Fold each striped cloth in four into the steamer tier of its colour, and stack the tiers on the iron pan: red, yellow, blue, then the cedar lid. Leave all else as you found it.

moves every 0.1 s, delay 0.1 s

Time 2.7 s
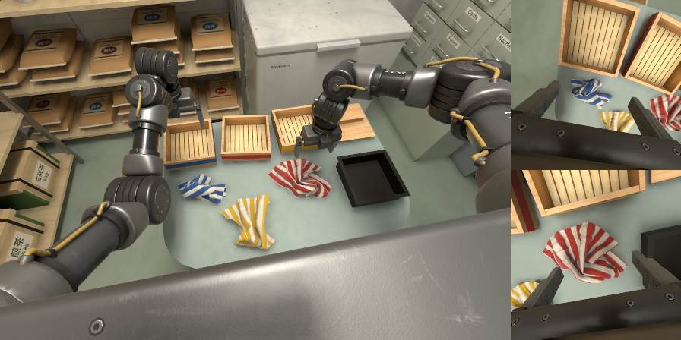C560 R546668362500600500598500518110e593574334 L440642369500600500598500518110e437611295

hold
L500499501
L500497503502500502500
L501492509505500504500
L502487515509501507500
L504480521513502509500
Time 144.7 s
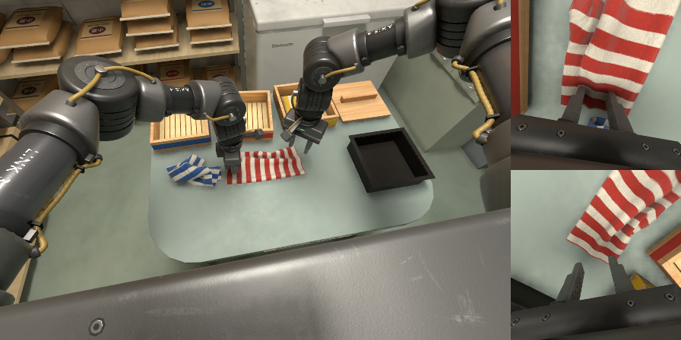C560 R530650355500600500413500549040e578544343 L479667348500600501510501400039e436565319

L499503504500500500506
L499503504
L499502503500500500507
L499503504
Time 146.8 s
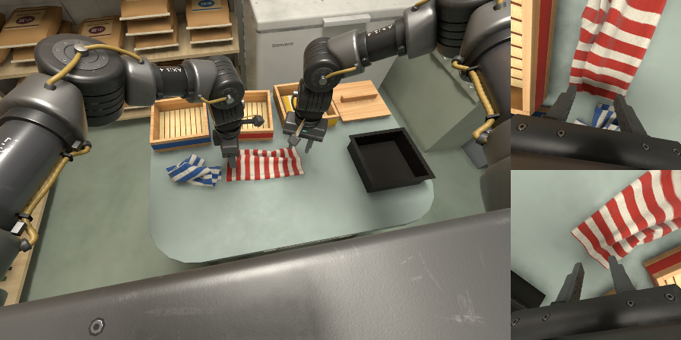C560 R530651354500600500403500522040e579546342 L477655350500600501510501400060e432556320

R500502499500485500500 L480484495
R500501498500486500500 L476484495500498500504
R500501499500486500500 L474485494499497500500
R500501499500487500500 L473486493499497500500
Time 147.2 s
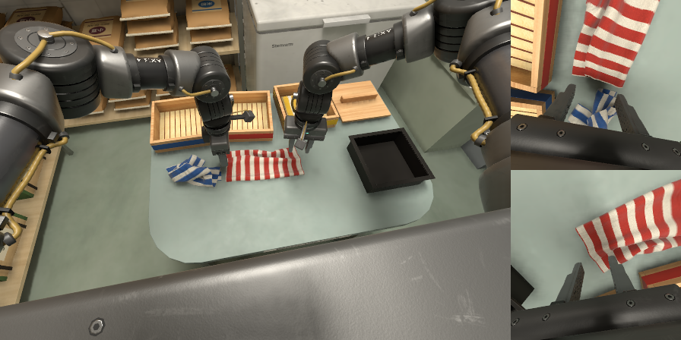C560 R531652354500600500400500504040e579546343 L470649348500600501512501401064e422552320

R500501500500487500500 L473486493499497500500
R500501500500488500500 L473487493500498500504
R500501499500489500500 L475489494500498500500e475489496
R500501499500491500500 L478490495500498500500e478490496
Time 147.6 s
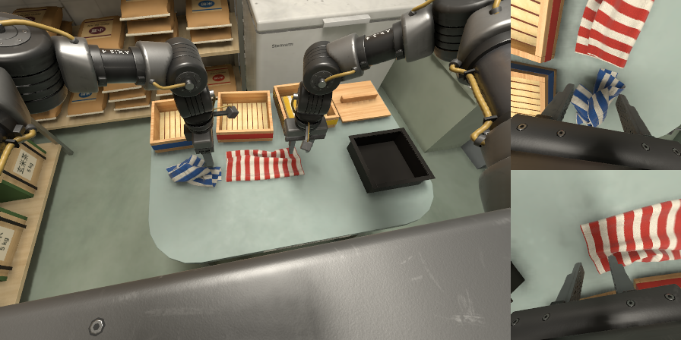C560 R530652354500600500401500487040e578546343 L460644346500600501516501401068e411548318

R500501499500492500500 L482492496499498500500e483490497
R501501500500494500500 L486493497499498500500e486494497
R500500499500496500500 L492496498
L497499499500500500503
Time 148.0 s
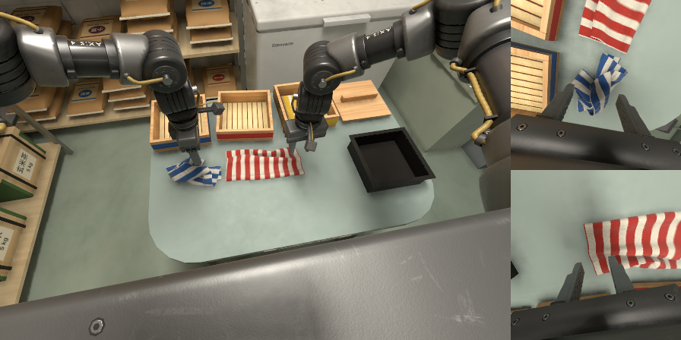C560 R531652354500600500403500477040e578545343 L453640344500600500518500402068e406545317

L500500500500500500500
R500500500 L500500500
hold
hold
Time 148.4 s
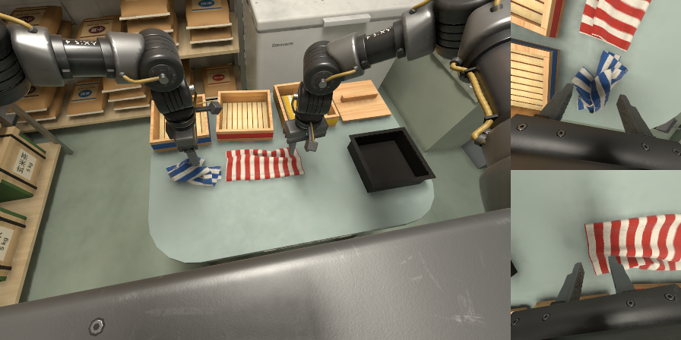C560 R531652353500600500403500476040e578545343 L453640344500600500518500402071e405545317

R500500500
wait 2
R500500501 L502501501500504500497
R499500501 L504502502500508500494
R498501502 L506503504500511500500
R498501502500499500500 L507503505500512500493
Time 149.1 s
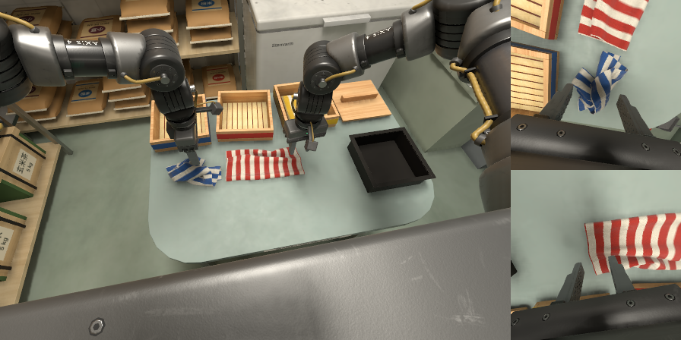C560 R530652354500600500403500476040e577545343 L454640345500600500512500401065e407545317

R498501503 L508503505500514500500
R498500503500499500500 L509502505500515500500
R498500504500499500500 L509502505500517500500
R498500504500499500497 L510503506500518500495
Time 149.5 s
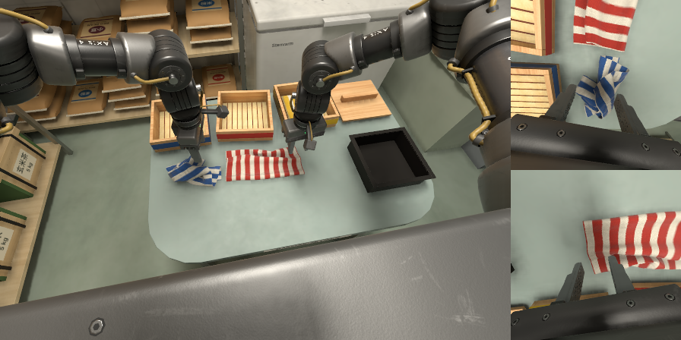C560 R530652355500600500403500475040e576545343 L457641347500600500494500400062e411545318

R498501504500499500500 L510504506500519500500
R498501504500499500500 L511504507501519500497
R498501504 L510503507501519500500
R498501505500498500500 L511503507500520500497
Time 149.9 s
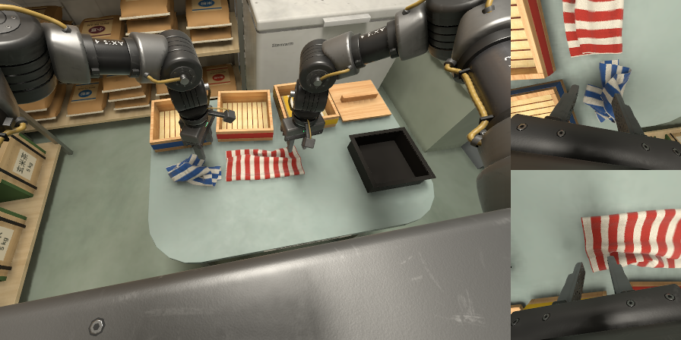C560 R529652357500600500403500474037e575545343 L461643349500600500469500405054e417545319

R497501505 L511504507500520500500e518497502
R497501505 L512505507500521500500
R497501504500499500500 L511505507500521500500
R497501504500498500497 L511504507500521500495
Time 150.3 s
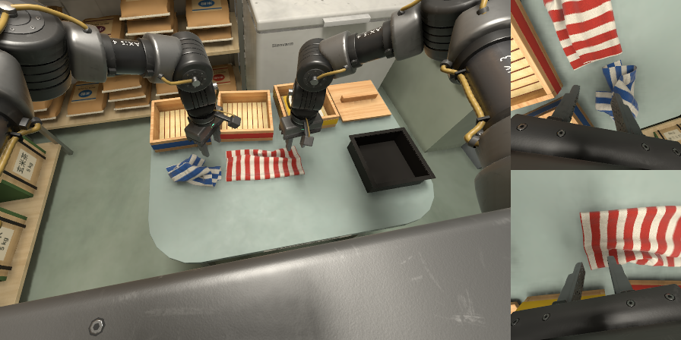C560 R528653358500600499404500472037e574546343 L465645352500600500445500416051e423544320

R497501504 L511504507500521500500
R498501504 L511505507500520500497
R498501504501499500500 L511505507500520500500
R498501504 L511506506501519499497
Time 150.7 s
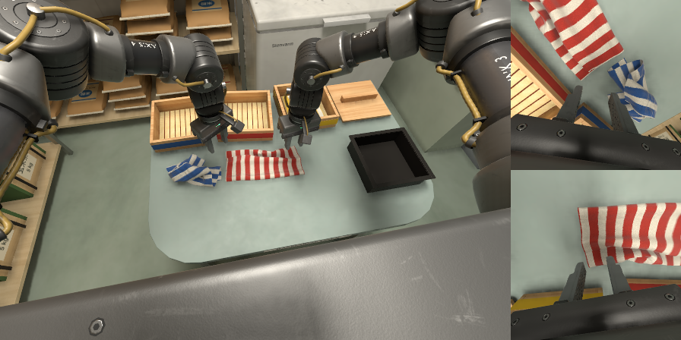C560 R527654360500600500404500471034e572546344 L469647355500600500425499434043e430545321

R497502504500498500500 L510505506501518499500
R497502503 L509506506500518500500e513509500
R497502503 L509506505500517500500
R499502503500499500500 L509507505500515500495
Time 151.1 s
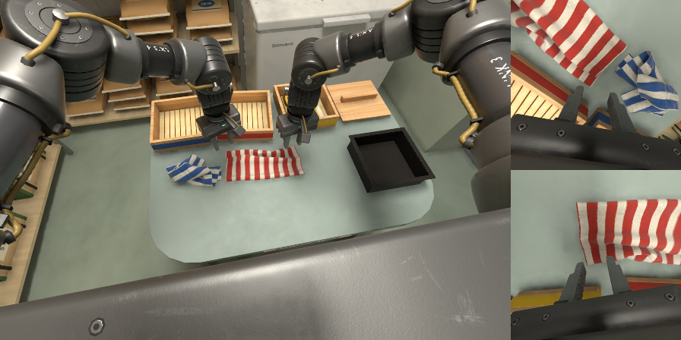C560 R526654362500600500405500469034e571547344 L473649357500600500411500455040e435547321

R499502502 L508507504500514500500e510511499
R499502502500499500497 L508507504500513500497e510513499
R499502501500499500497 L506507503500511500500e507512498
R498503502500499500497 L505508503501510500500
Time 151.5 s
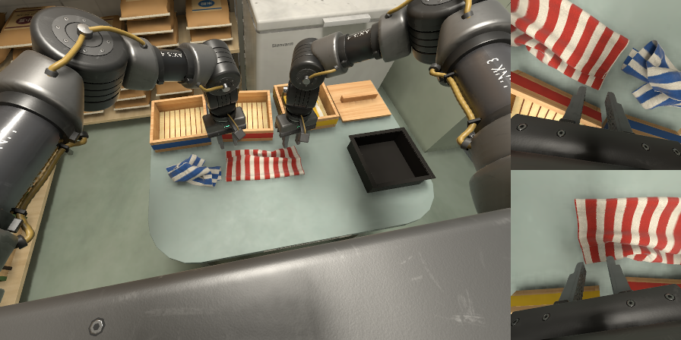C560 R525655362500600500405500468034e570548344 L476652359500600500404500471032e439551320

R498505501 L504510502501509500500
R499507500500499500500 L504512502500508500500
R500510500 L503515501500507500500e507517498
R499512500 L504516501500506500500e507520497
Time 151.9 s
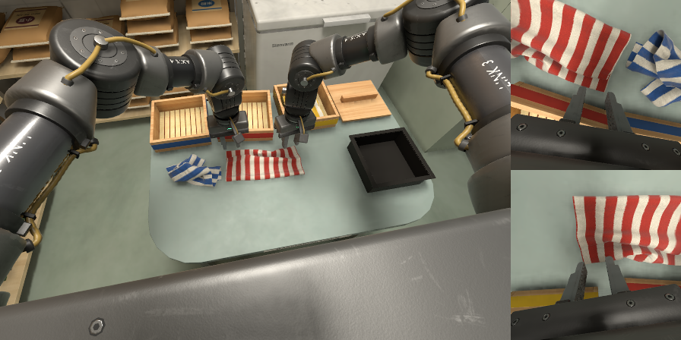C560 R525657363500600499406500466031e569550344 L478655360500600500401500483032e442555320

R499514501501499500500 L503518501500505500500e507521496
R498514500 L502517502500505500500e509519496
R500512500 L502515501500504500500
R500510500 L502512500500503500500
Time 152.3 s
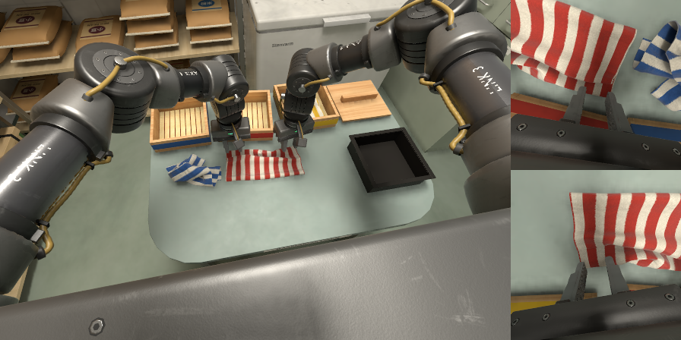C560 R525662363500600500406500465031e567553344 L479662360500600500401500490032e445563318

L502507500501502500500
hold
L499500500
hold
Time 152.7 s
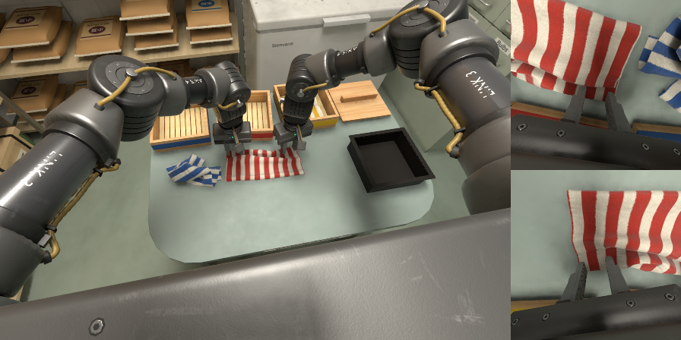C560 R525665363500600500406500465031e567555344 L479665360500600500400500492032e446564318

hold
R500501500
R500502500 L500501500
L500502500
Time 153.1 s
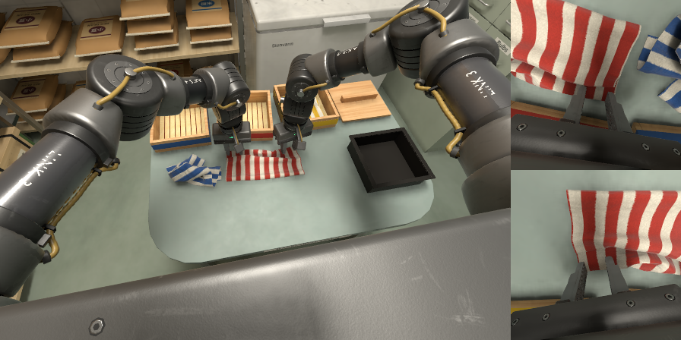C560 R525665363500600500406500465031e567555344 L479665360500600500400500492032e445564318

R500502500 L500503500
R500503499 L500503500
R500503499 L500503500
R500503499 L500503499
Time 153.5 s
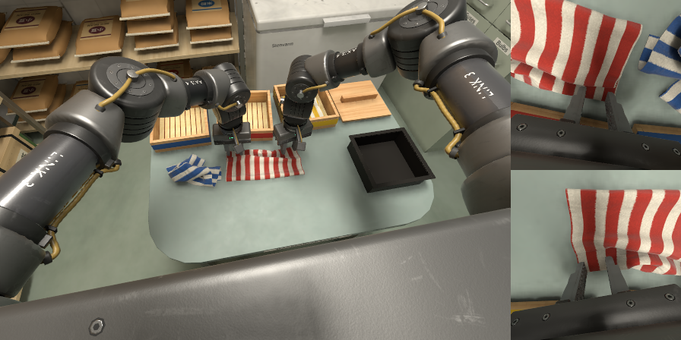C560 R525666363500600500406500465031e567556344 L479666360500600500400500492032e446565318

R500502500 L500502499
R500503500 L500502500
R500503500 L500503500
R499503499499500500492 L501503500500500500490
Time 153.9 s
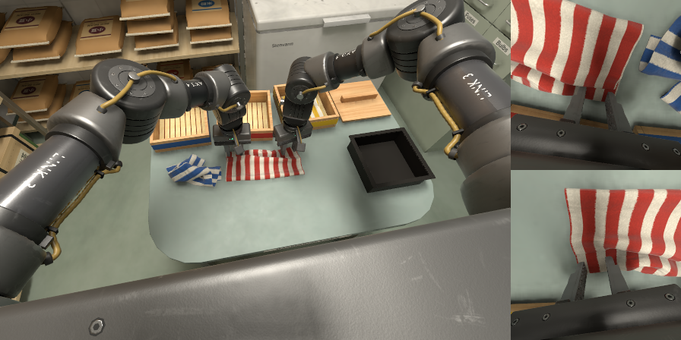C560 R525666363500600500406500465031e567556344 L479666360500600501400500492032e447566318

R498503499 L502502500499500500490
R497503499500500500490 L503503500499500500490
R497503499500500500493 L504503500500500500495
R496502498500500500490 L505503500500500500490
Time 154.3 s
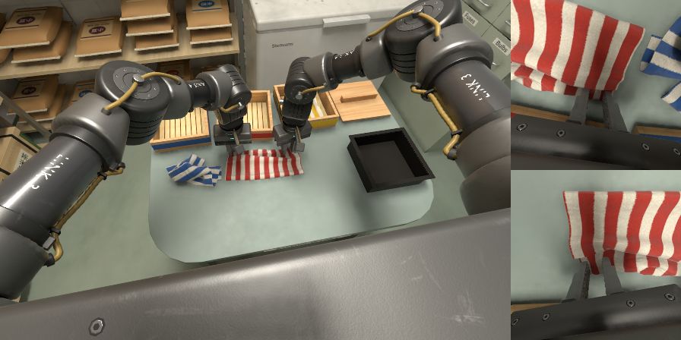C560 R524666363500600500406500466017e566556344 L480666361500600500400500492022e448566317

R496502498 L505502500
R496503498500499500495 L504503500500500500492
R496503499 L504503500
R496503498 L504502500500500500495
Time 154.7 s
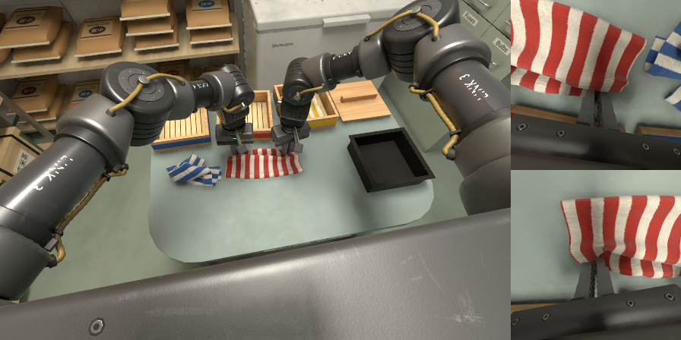C560 R523666363500600501406500465005e565556344 L481666361500600501400500492007e449566317

R496502498 L505503500
R497502499
R498503500 L503503500
R499503500
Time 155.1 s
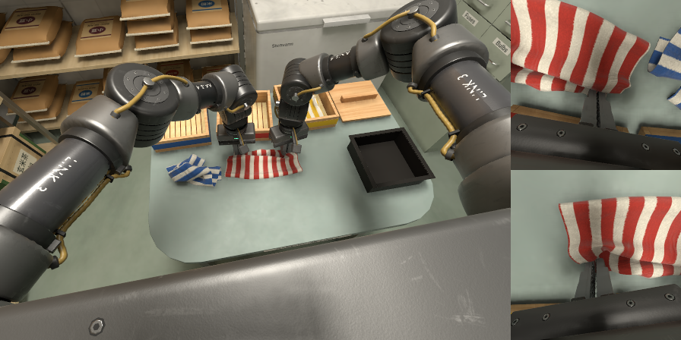C560 R521666362500600501406501465005e564557344 L482666361499600500400500492002e451567317

hold
hold
R500502500499500501500 L500502500499500499500
hold
R500501500 L500501500
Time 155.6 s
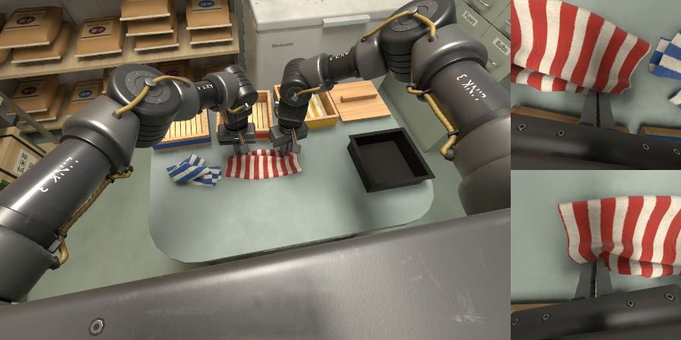C560 R521666362500600500406500465004e565557344 L482666361500600500400500492002e451567317

R500500500 L500500500
R500497500500501500500 L500497499
R500492499500502500495 L500492498500499500500
R500486499500502500500 L500485497
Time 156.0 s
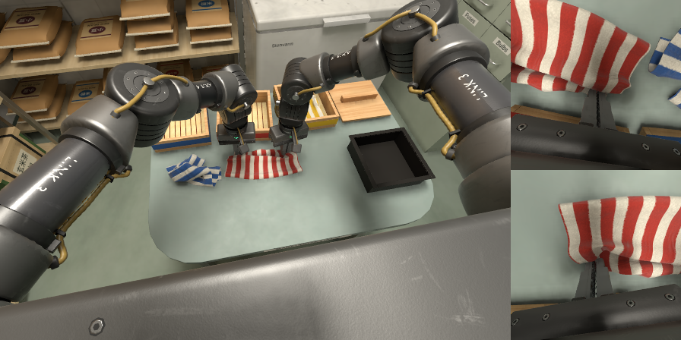C560 R521666362500600500406500465003e565556344 L482666360500600500400500492002e450565317

R501480499500503500500 L500479496500498500500
R502474499500504500500 L499474495500498500500
R502471499499504500500 L499472494
R502469499499504500500 L499469494500498500500
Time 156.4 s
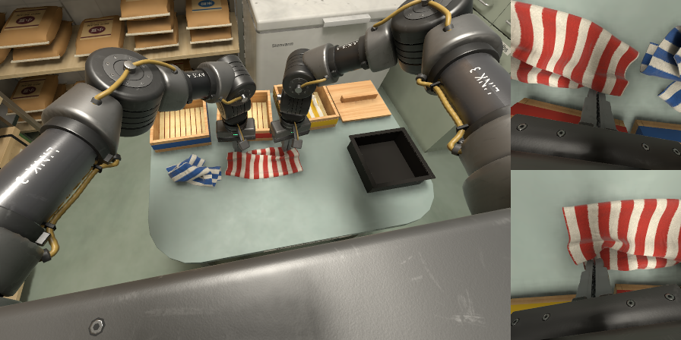C560 R522658361499600500405499469002e568550344 L482658359500600500401500490002e445558319

R502469498499504500500 L500468494500498500500
R501468499500504500500 L499469494499497500500
R501470498500503500500 L500470495
R501471499500502499500 L500471496499498500500
